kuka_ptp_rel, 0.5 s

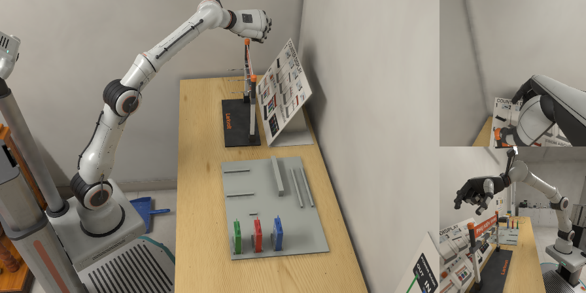R joints -4 27 46 -22 57 38, 870 78 383, 49 41 -77, 78 -60 18, 46, tips 21 20 177, 22 113 178, 9 61 105, -14 57 94, -30 55 85. Torso joints 348. Base. Camera -112 -1056 1168, 42 60 -68, 80 -60 -3

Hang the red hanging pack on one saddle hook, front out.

PTP_REL {A1 4.73, A2 -9.65, A3 19.37, A4 -9.75, A5 -23.87, A6 9.17}
GRIP(46.1)
